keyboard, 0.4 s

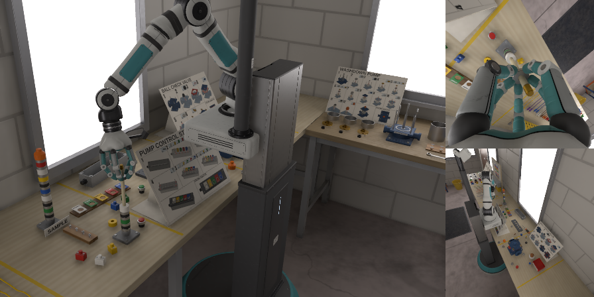R -306 714 1251, 17 96 -23, -58 -9 -81, 25, tips 0 -20 146, 22 -8 147, 16 16 147, -13 14 146, -17 -3 145. Base. Camera 1744, 2 43 90, 100 -4 0

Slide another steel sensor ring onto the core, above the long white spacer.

> a2 f36 w3 k12 e4 l8 x15 thumb 0 -3 1 index 1 0 0 middle -1 3 1 ring 1 4 1 little -3 -3 2
